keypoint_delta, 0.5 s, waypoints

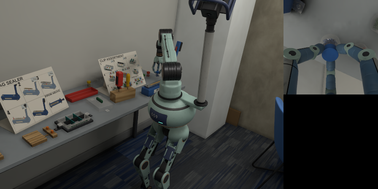R 213 840 2288, 0 100 1, -78 -1 63, 24, tips 0 -21 146, 17 10 146, -17 10 146. Base. Camera 920, 4 43 90, 100 -8 0

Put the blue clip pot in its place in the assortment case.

R374433355495500516508501481t500516493i479488488m519489489 B500500500
